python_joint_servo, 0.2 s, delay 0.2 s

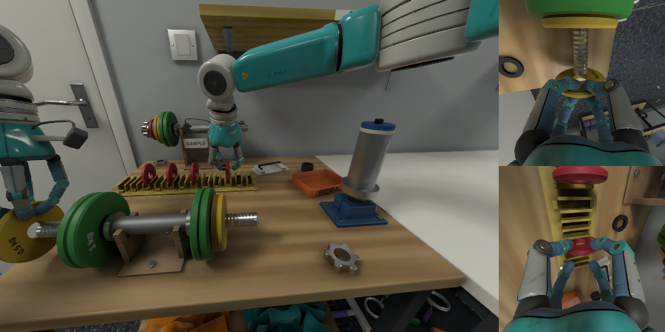R joints 85 24 -81 68 -110 73 -60, 595 -68 78, 34 -5 -94, 54 -81 23, 38, tips 0 -26 123, 26 0 123, 0 26 123, -26 0 123. L joints 74 54 -73 93 -84 94 -91, 444 252 91, -25 6 -97, -80 -58 17, 11, tips 0 12 121, 12 0 122, 0 -12 122, -12 0 122. Torso joints 426. Base. Head -14 24. Camera 167 -23 253, 89 -22 -40, -25 -97 0
right.servo_j([1.482, 0.416, -1.418, 1.194, -1.925, 1.280, -1.050])
right.gripper.move(0.038)
right.move_thumb(0.000, -0.026, 0.123)
right.move_index(0.026, 0.000, 0.123)
right.move_middle(0.000, 0.026, 0.123)
right.move_ring(-0.026, 0.000, 0.123)
left.servo_j([1.292, 0.940, -1.270, 1.630, -1.468, 1.644, -1.585])
left.gripper.move(0.011)
left.move_thumb(0.000, 0.012, 0.121)
left.move_index(0.012, 0.000, 0.122)
left.move_middle(0.000, -0.012, 0.122)
left.move_ring(-0.012, 0.000, 0.122)
torso.move(0.426)
base.move(0.000, 0.000, 0.000)
head.move(-0.248, 0.415)

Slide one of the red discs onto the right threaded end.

right.servo_j([1.469, 0.400, -1.425, 1.160, -1.933, 1.260, -1.064])
right.move_thumb(0.000, -0.025, 0.123)
left.servo_j([1.298, 0.930, -1.268, 1.633, -1.465, 1.647, -1.569])
left.gripper.move(0.000)
left.move_thumb(0.000, -0.007, 0.109)
left.move_index(-0.016, 0.001, 0.100)
left.move_middle(-0.001, 0.016, 0.101)
left.move_ring(0.016, 0.001, 0.102)
